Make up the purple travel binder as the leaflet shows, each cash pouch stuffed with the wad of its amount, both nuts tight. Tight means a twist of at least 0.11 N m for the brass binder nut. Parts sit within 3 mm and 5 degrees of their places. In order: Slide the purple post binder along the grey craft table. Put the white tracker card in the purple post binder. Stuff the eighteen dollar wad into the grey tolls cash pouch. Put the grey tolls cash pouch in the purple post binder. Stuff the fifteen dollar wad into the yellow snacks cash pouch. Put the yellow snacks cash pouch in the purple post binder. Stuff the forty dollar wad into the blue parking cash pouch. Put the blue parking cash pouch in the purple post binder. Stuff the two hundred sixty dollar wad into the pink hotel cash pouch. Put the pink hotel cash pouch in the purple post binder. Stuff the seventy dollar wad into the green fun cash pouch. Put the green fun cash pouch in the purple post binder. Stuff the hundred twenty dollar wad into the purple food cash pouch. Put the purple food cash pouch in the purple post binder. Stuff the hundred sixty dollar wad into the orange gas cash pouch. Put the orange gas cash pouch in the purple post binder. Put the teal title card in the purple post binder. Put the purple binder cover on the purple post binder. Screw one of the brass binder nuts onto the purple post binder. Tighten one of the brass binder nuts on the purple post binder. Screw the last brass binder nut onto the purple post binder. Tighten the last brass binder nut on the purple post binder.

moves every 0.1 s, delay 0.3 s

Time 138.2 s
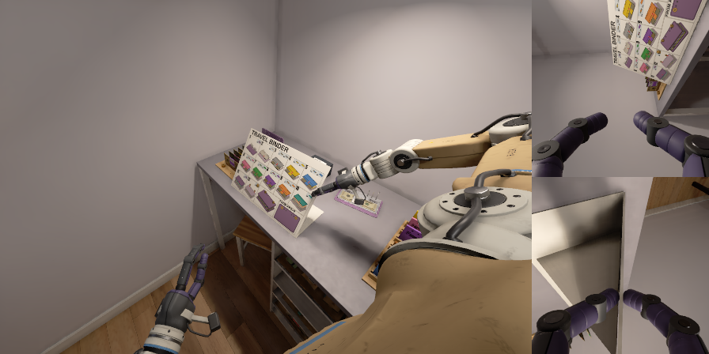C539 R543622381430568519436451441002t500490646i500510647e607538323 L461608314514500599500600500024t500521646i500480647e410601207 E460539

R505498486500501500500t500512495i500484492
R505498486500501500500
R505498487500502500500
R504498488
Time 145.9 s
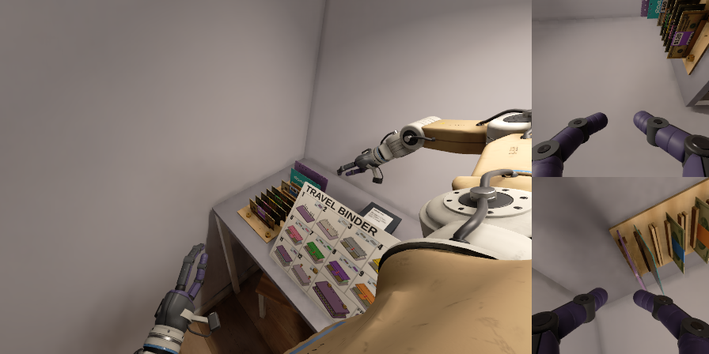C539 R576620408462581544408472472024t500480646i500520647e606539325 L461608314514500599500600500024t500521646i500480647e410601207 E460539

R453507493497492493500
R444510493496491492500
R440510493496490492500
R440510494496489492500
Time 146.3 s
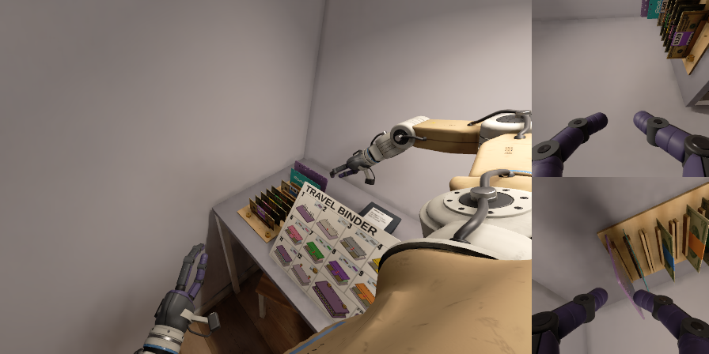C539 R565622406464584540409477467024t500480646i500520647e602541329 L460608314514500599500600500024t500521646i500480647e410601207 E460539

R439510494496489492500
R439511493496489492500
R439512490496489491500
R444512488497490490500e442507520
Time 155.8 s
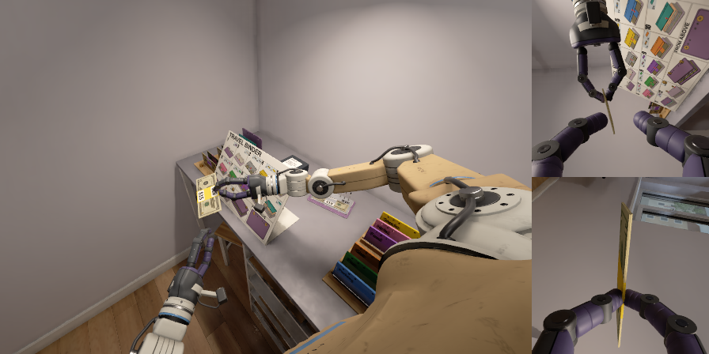C539 R463605361400504502496401489000t500496645i500508646e578572336 L463608328514500599500600500024t500521646i500480647e417600217 E460539

R527494486498518500500
R516494491500511499500
R508495495500506499500
hold
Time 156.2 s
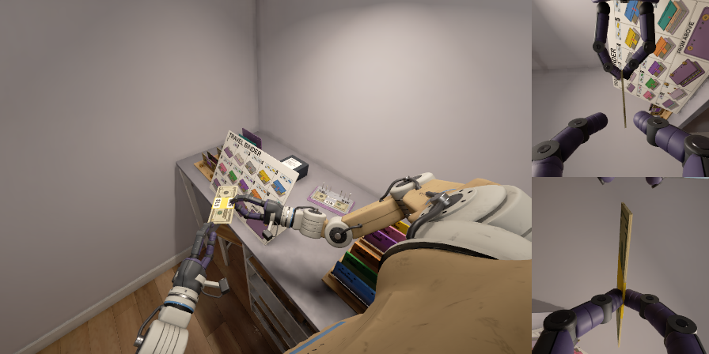C539 R478609356406496534505400500000t500496645i500508646e587577329 L463608330514500599500600500024t500521646i500480647e417599219 E460539

hold
hold
hold
hold
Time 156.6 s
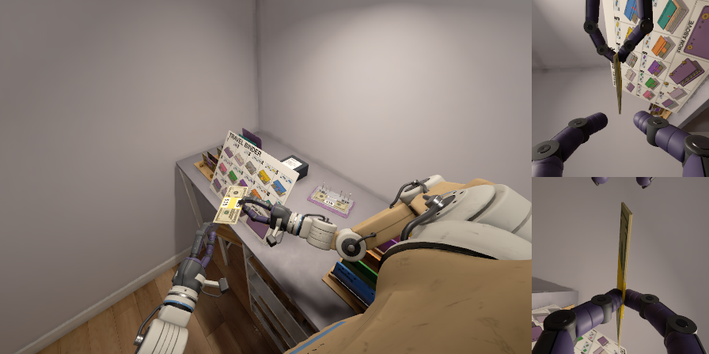C539 R481608354409497541503400500000t500496645i500508646e588577328 L463608330514500599500600500024t500521646i500480647e417599219 E460539

L500499502500500499500t500496501i500506500
L500498506499501498500
L502498511498501497500t500495500i500506500
L502499513498501498500t500494500i500506500
L502498512t500494500i500506500
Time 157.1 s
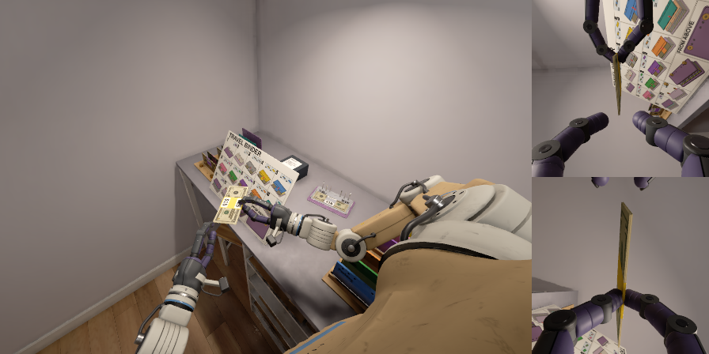C539 R481608354409497541504400500000t500496645i500508646e588577328 L463608332515500599502600499018t500518646i500484647e417599220 E460539

L501498508t500494500i500506500
L501498504t500494500i500506500
Lt500494500i500506500
Lt500496498i500506497
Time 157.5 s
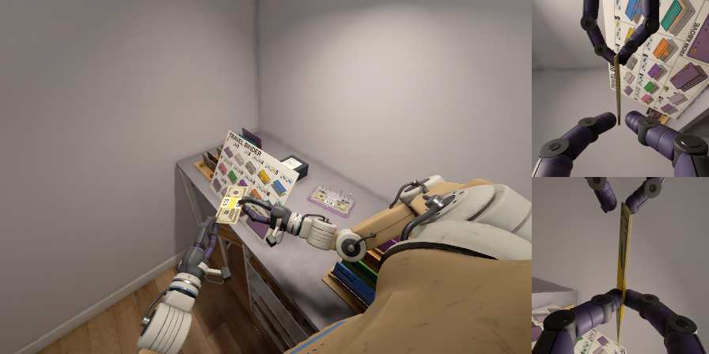C539 R481608354409497541504400500000t500496645i500508646e588577327 L463608337516502599503600498004t500511646i500490647e419598223 E460539

Lt500486492i500523487
Lt500475483i500537472
Lt500470479i500542465
Rt500522487i500464475 Li500542466
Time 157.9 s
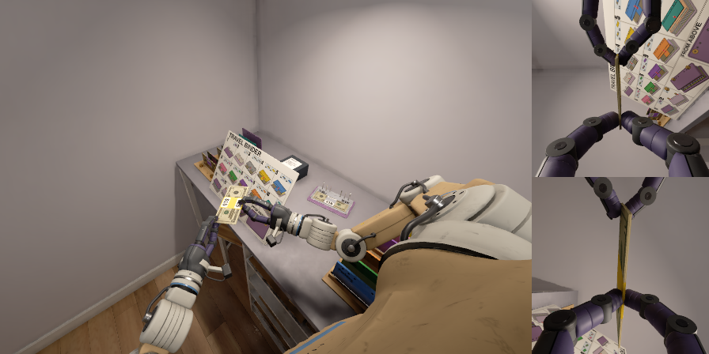C539 R481608354409497541504400500000t500496645i500508646e588577328 L464608338516502599503600498000t500507646i500494647e420597224 E460539

R500498499t500508496i500486493
Rt500499500i500501500
Rt500497500i500503500
Rt500496500i500504500
Rt500485499i500513499
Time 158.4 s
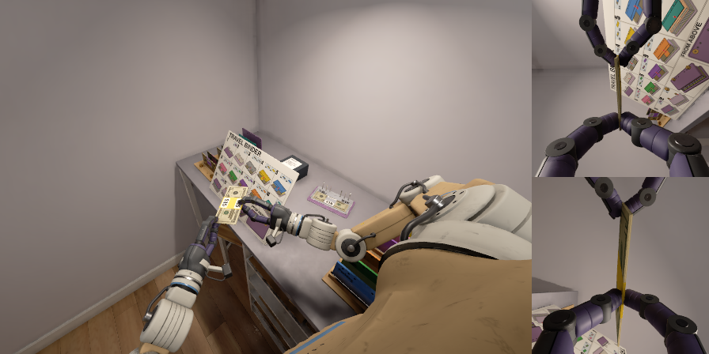C539 R481608354409497541504400500000t500494646i500509647e588577328 L464608338516502599503600498000t500506645i500494646e420597224 E460539

Rt500484500i500510500 L500499498
Rt500489500i500507500
Rt500498500
L500498498500500499500
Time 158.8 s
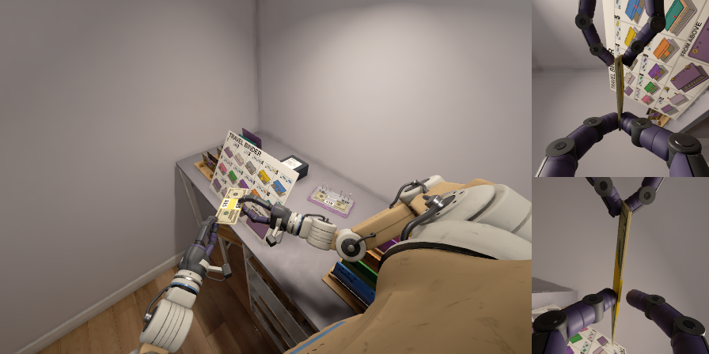C539 R481608354409497541504400500020t500481646i500518646e588577328 L464608338516502599503600498000t500506645i500494646e420597224 E460539

R501499498t500502500
R505499496
R512500494501499499500
R522505495502495496500
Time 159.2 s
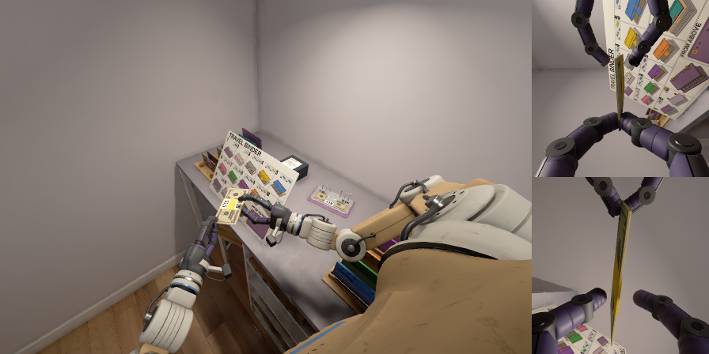C539 R481608354409497541504400500024t500479646i500520646e588577327 L464608338516502599504600497000t500506645i500494646e420598224 E460539

R531511498503490492500
R539518504504483486500
R546522510506479480500
R553522513507478476500
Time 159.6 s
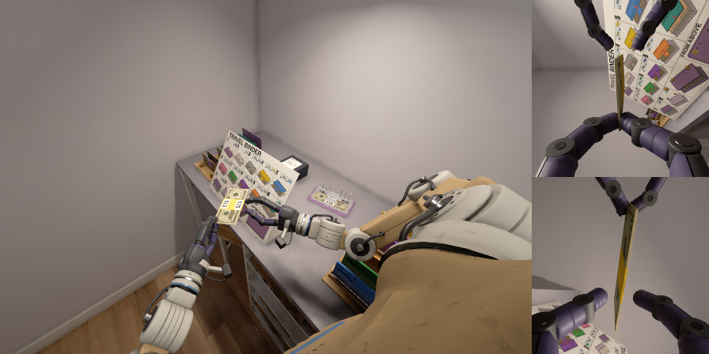C539 R490611353406501534498400497024t500480646i500520646e594570328 L464608338516502599504600497000t500506645i500494646e420598224 E460539

R558518513508479475500
R562513513508482474500
R564508512508485475500
R564503509508487476500
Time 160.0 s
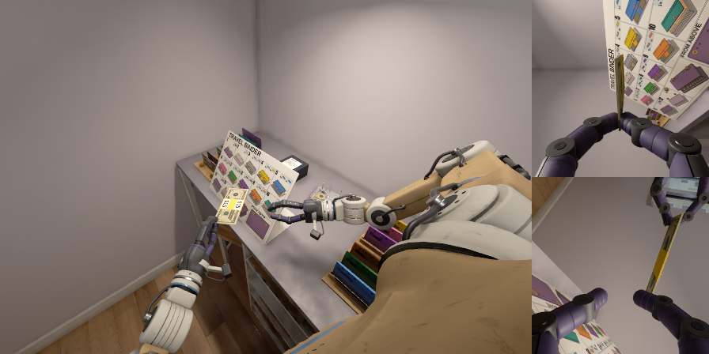C539 R511621357405529507470406483024t500480646i500520646e601552328 L463608338516502599504600497000t500506645i500494646e419597224 E460539

R563500507508489477500
R563499505508491477500
R565498503508492477500
R563498500507494479500e504479491
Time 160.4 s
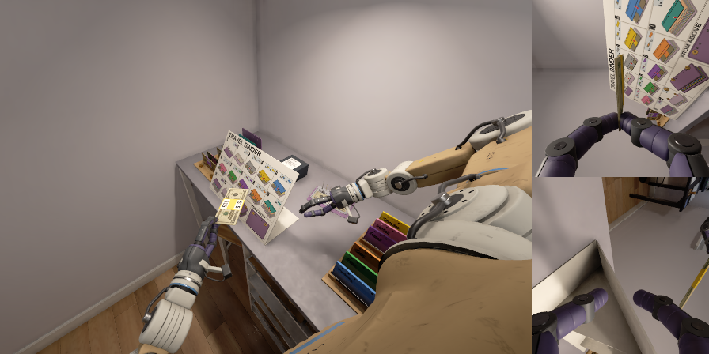C539 R537624362419559496446423466024t500480646i500520646e605537325 L463608338516502599504600497000t500506645i500494646e419598223 E460539

R564498499507494480500
R564499498507494480500
R564501496507494480500
R563502495507495481500
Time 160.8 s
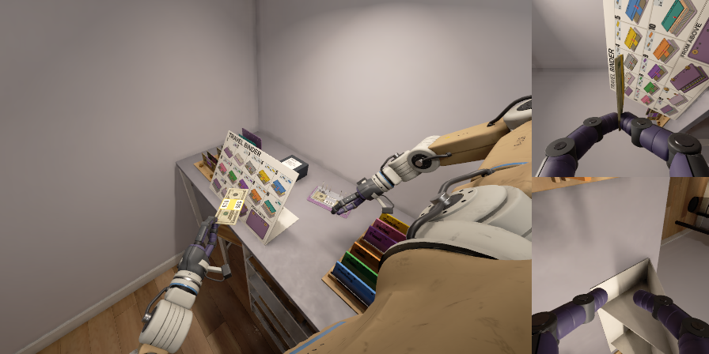C539 R565625363441581498430447453024t500480646i500520646e608526320 L463608338516502599504600497000t500506645i500494646e419598224 E460539

R562502494507495482500
R564504493507494481500
R561505492507494482500
R555505492506495484500
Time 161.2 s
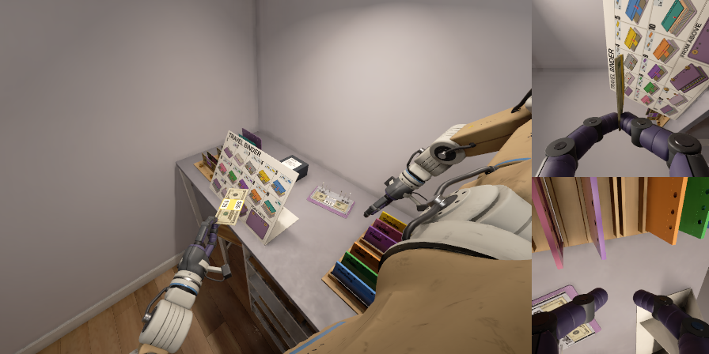C539 R592627362464593503423472443024t500480646i500520646e607519318 L463608338516502599504600497000t500506645i500494646e419598224 E460539

R545505492505496487500
R532503494504497491500
R518501496503498494500
R509500497
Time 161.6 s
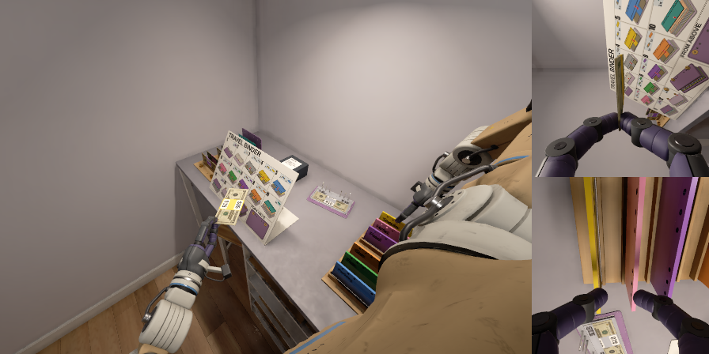C539 R616630360485598509423495436024t500480646i500520646e607517317 L463608338516502599504600497000t500506645i500494646e419598224 E460539

hold
hold
Lt500472482i500542466
Rt500504500i500495500
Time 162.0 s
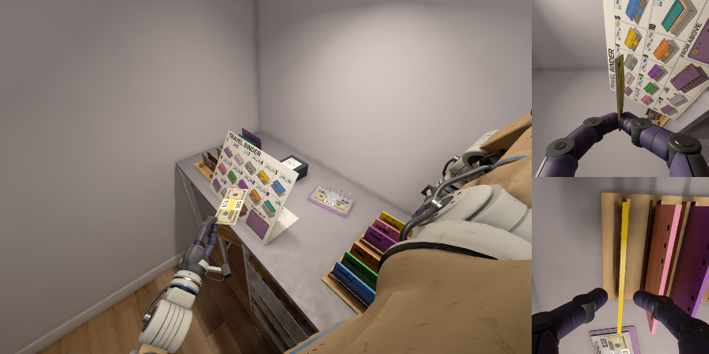C539 R621630359490599511425500434024t500480646i500520646e607517317 L463608338516502599504600497000t500506645i500494646e419598224 E460539

R499501498
R498504499t500504500
R498508499t500504500i500495500
R498511499t500504500i500495500
R499513499t500504500i500495500
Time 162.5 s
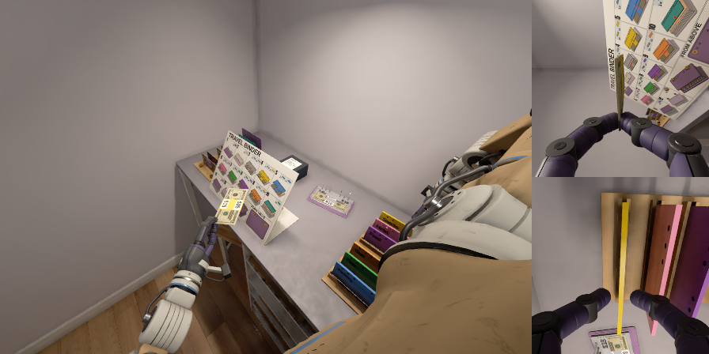C539 R621632359490599511424500434016t500484646i500516646e607518317 L463608338516502599504600497000t500506645i500494646e419598224 E460539

R499513498t500504500i500495500
R499510498500500500500t500504500i500495500
R499506499t500504500i500495500
R500502498t500504498i500492497
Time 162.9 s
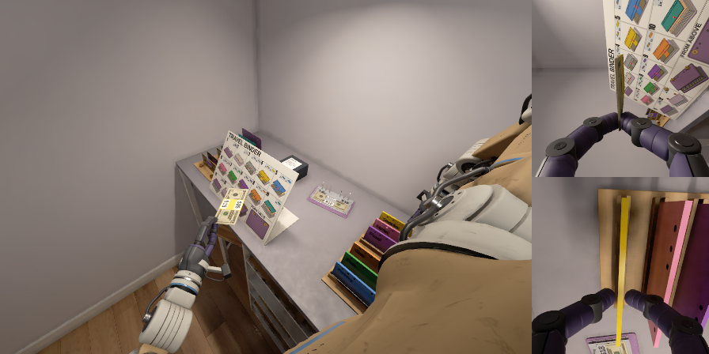C539 R620637360490599511425500434005t500488646i500511647e608523319 L463608338516502599504600497000t500506645i500494646e419598224 E460539

R500500498t500516491i500475485
Rt500527483i500461471
Rt500530480i500458466
R500497498i500459468
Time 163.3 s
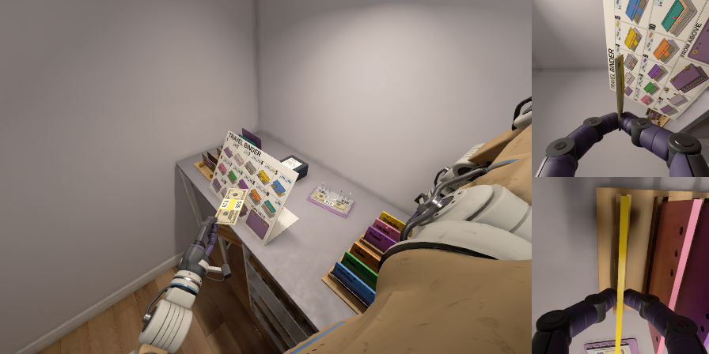C539 R620639360490599511425500434000t500491645i500508646e608524319 L463608338516502599504600497000t500506645i500494646e419598224 E460539

R500491498t500529481
R500483498
R500471499
R500460499
R500454498
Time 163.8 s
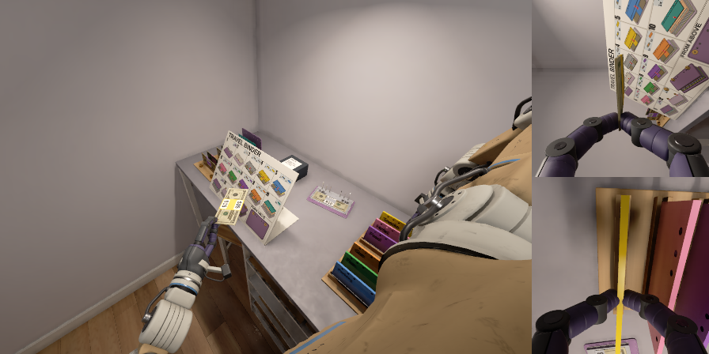C539 R620638359490599511425500434000t500492644i500507646e608522318 L463608338516502599504600497000t500506645i500494646e419598223 E460539

R497452498500500501500
R485458497501498503500
R470466496502496506500
R453475495502494509500
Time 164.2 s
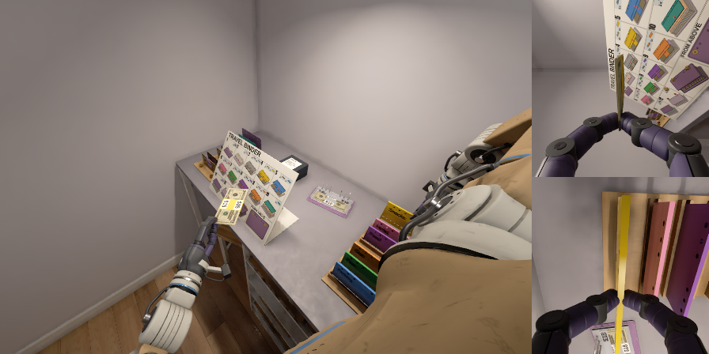C539 R620622360490599511424500435000t500492644i500507646e606509313 L463608338516502599504600497000t500506645i500494646e419598224 E460539

R440482494501493511500
R435488494498493512500
R433491494496493513500
R432496493494495513500
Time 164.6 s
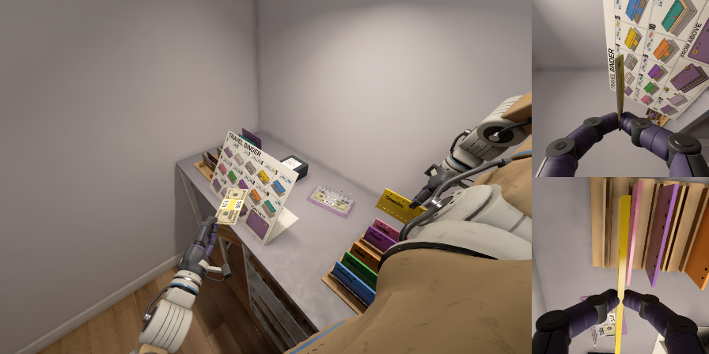C539 R606609359481597513429496430000t500492644i500507646e603500307 L463608338516502599504600497000t500506645i500494646e419598224 E460539

R432500492491496514500
R434503493489498515500
R434506493487500515500
R435509492484503516500
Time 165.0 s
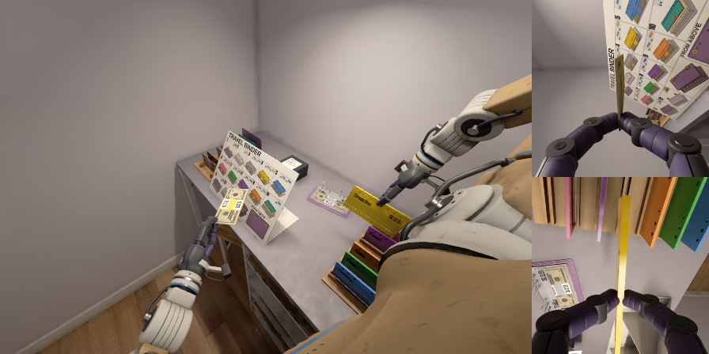C539 R577607356464593505437479425000t500492644i500507646e603501310 L463608338516502599504600497000t500506645i500494646e419598224 E460539

R436512492482506517500
R437513492480510519500
R439513492479514520500
R448510493480517521500
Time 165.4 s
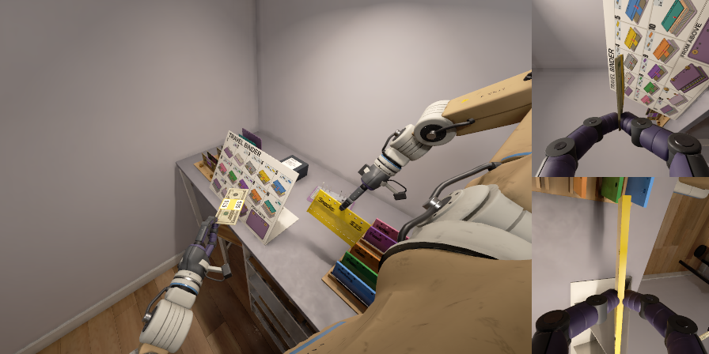C539 R550610353445582487443451433000t500492644i500507646e604516320 L463608338516502599504600497000t500506645i500494646e419598224 E460539

R454508493481520522500
R465503494484522521500
R471500495485525522500
R477494496488526523500
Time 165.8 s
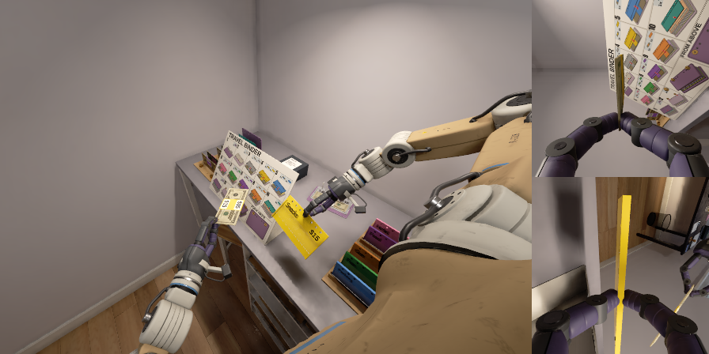C539 R525615350421557479452420464000t500492644i500507646e604535326 L463608337516502599504600497000t500506645i500494646e419598223 E460539

R483490496490527523500
R489487498493526521500
R493486499495524519500
R496488499497518515500
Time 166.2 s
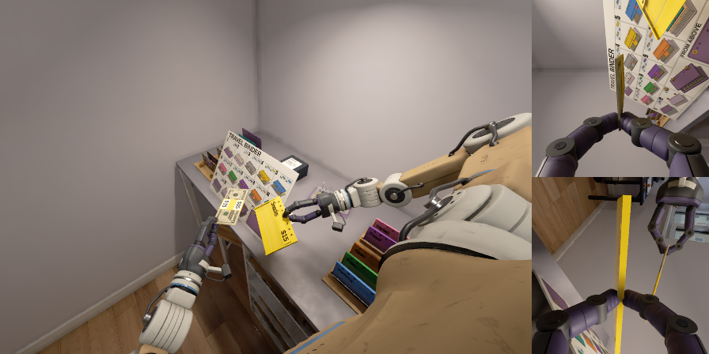C539 R512613349404527501473404496000t500492644i500507646e604547327 L463608337516502599504600497000t500506645i500494646e419598224 E460539

R499492499499512509500
R500495499
hold
hold
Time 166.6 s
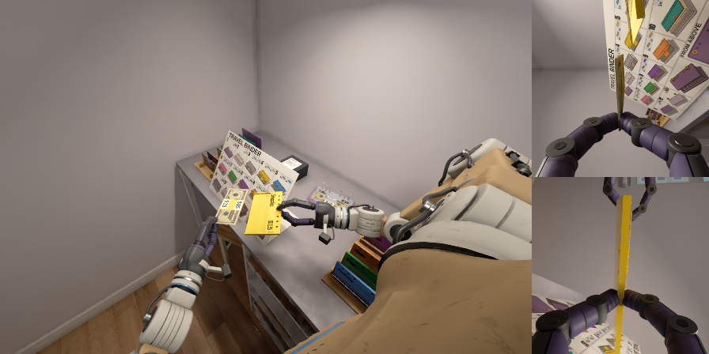C539 R510608350404505527497400508000t500492644i500507646e602556326 L463608338516502599504600497000t500506645i500494646e419598224 E460539

R500498498500500501500t500528482i500458467
hold
hold
R496499498501500502500
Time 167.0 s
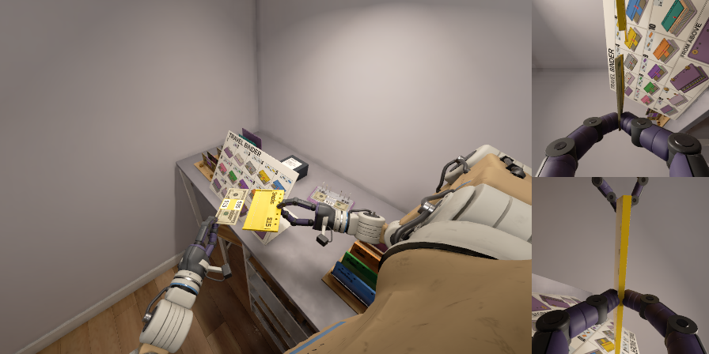C539 R510608350405503530499400508000t500492644i500507646e602557325 L463608338516502599504600497000t500506645i500494646e419598224 E460539

R491499498502499503500 Li500543465
R487499499502499503500
R485499500
R487497500500500501500
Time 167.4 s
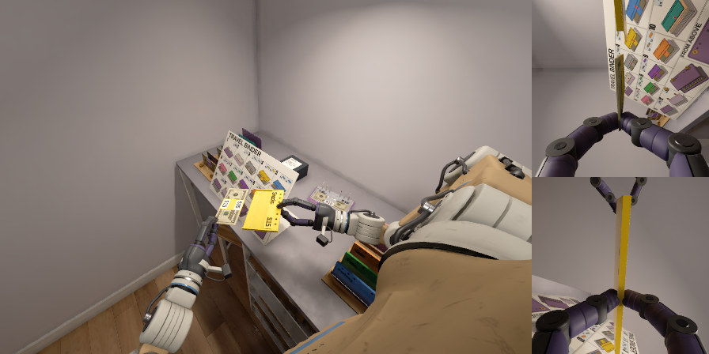C539 R509608350405501530501400507000t500492644i500507646e602560325 L463608338516502599504600497000t500506645i500494646e419598224 E460539

R490495500
R492494500
R492495500
R490497500
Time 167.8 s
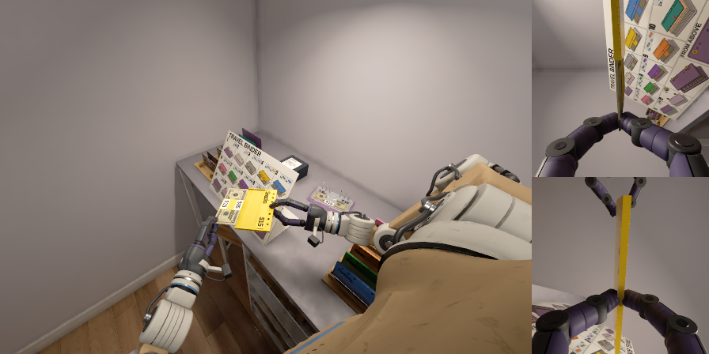C539 R503607351404498529504400506000t500492644i500507646e600563326 L463608338516502599504600497000t500506645i500494646e419598224 E460539

R489498500
R487499500
R486500500
R486500500
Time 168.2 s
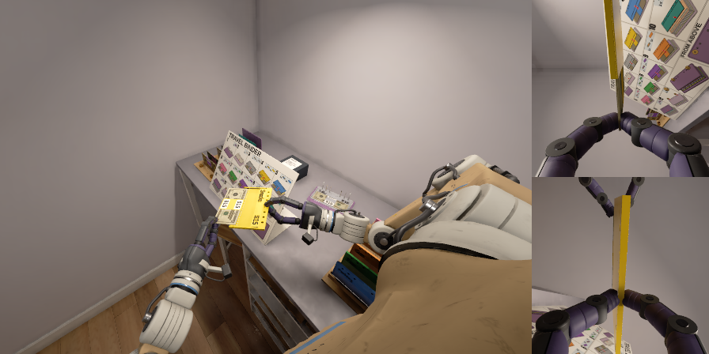C539 R499607352404498529504400506000t500492644i500507646e599564326 L463608338516502599504600497000t500506645i500494646e419598224 E460539

R488500500
R493499500
hold
hold
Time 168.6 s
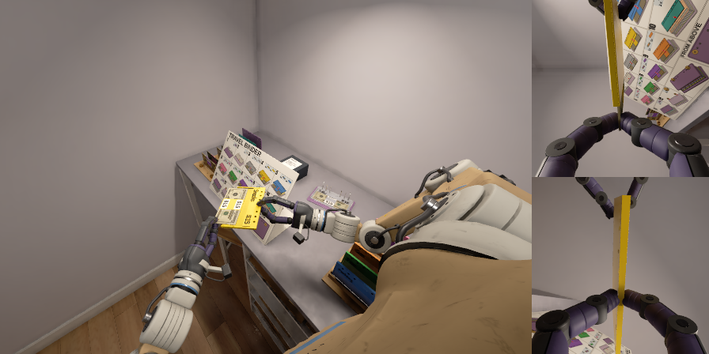C539 R494607352404498529504400506000t500492644i500507646e596567327 L463608338516502599504600497000t500506645i500494646e419598224 E460539

hold
R500499499
R500499500
hold
hold
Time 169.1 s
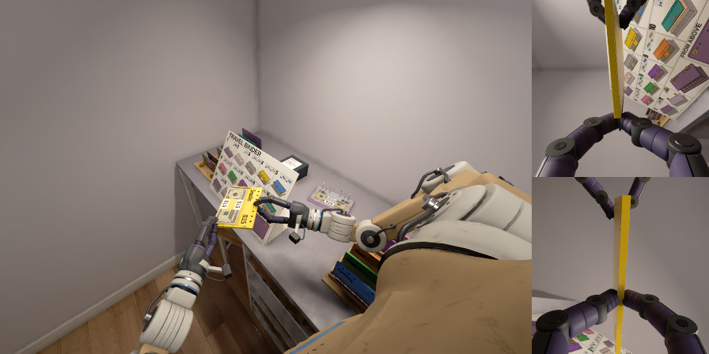C539 R493607353404498529504400506000t500492644i500507646e596567327 L463608338516502599504600497000t500506645i500494646e419598224 E460539

hold
Lt500485492i500525485
Lt500501500i500501500
Lt500502500i500498500
Lt500503500i500496500
Lt500506500i500493500
